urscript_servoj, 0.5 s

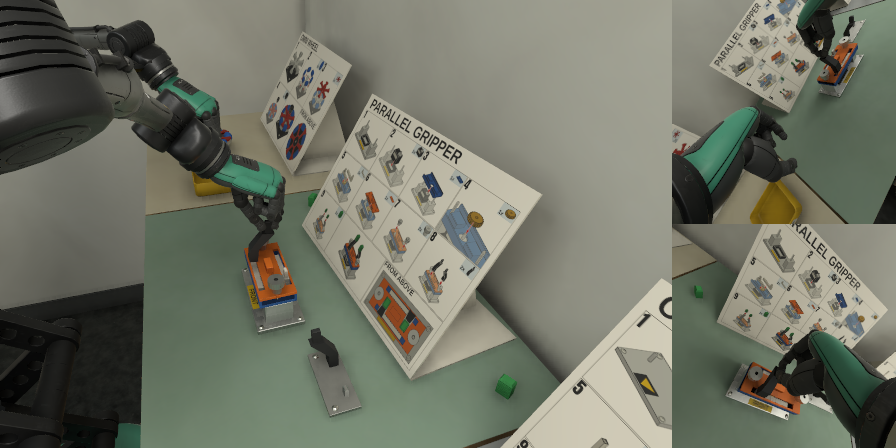R joints 128 17 -119 112 67 -66 106, 492 26 949, 6 2 -100, 100 -4 6, 0, tips 14 42 123, 16 62 126, 7 45 63, -10 42 56, -22 42 51. L joints 88 94 -73 134 88 -58 12, 415 262 982, 1 0 -100, -87 49 -1, 20, tips 15 -22 124, 15 -71 125, 6 -43 74, -9 -40 66, -21 -39 59. Torso joints 225. Base. Camera 405 -577 1342, 27 79 -55, 95 -31 2
servoj([2.2417, 0.2912, -2.0742, 1.9498, 1.1706, -1.1475, 1.8421]) # right
rq_move(255) # right
set_thumb([0.014, 0.042, 0.123]) # right
set_index([0.016, 0.062, 0.126]) # right
set_middle([0.007, 0.045, 0.063]) # right
set_ring([-0.010, 0.042, 0.056]) # right
set_little([-0.022, 0.042, 0.051]) # right
servoj([1.5322, 1.6416, -1.2698, 2.3330, 1.5283, -1.0058, 0.2143]) # left
rq_move(203) # left
set_thumb([0.015, -0.022, 0.124]) # left
set_index([0.015, -0.071, 0.125]) # left
set_middle([0.006, -0.043, 0.074]) # left
set_ring([-0.009, -0.040, 0.066]) # left
set_little([-0.021, -0.039, 0.059]) # left
set_torso([0.225])
set_base([0.000, 0.000, 0.0000])

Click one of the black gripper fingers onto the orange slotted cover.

servoj([2.2417, 0.2928, -2.0710, 1.9490, 1.1733, -1.1497, 1.8383]) # right
set_thumb([0.018, 0.064, 0.113]) # right
set_index([0.021, 0.031, 0.114]) # right
set_middle([0.007, 0.045, 0.062]) # right
set_ring([-0.011, 0.043, 0.056]) # right
set_little([-0.021, 0.041, 0.052]) # right
servoj([1.5331, 1.6417, -1.2688, 2.3328, 1.5296, -1.0069, 0.2140]) # left
rq_move(204) # left
set_ring([-0.009, -0.040, 0.065]) # left
set_base([0.000, 0.000, -0.0001])
